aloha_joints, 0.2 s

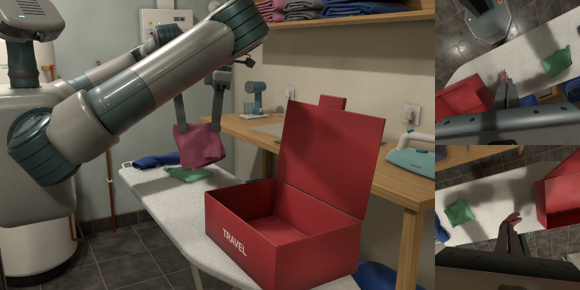R joints 123 15 -105 92 -52 84 92, 545 -1 1128, -11 5 -99, -37 -93 0, 4. L joints 109 23 -76 119 -71 98 -97, 455 34 1128, 11 -4 -99, 29 96 -1, 5. Torso joints 665. Base. Camera 37 -1008 1369, 44 86 -25, 89 -46 -2
[1.896, 0.394, -1.324, 2.078, -1.245, 1.713, -1.695, 0.04, 2.139, 0.267, -1.824, 1.598, -0.913, 1.473, 1.603, 0.03, 0.665, 0.000, 0.000, 0.000]

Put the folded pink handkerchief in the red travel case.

[1.907, 0.350, -1.306, 2.019, -1.233, 1.718, -1.805, 0.02, 2.181, 0.336, -1.848, 1.634, -0.886, 1.482, 1.702, 0.00, 0.665, 0.000, 0.000, 0.000]
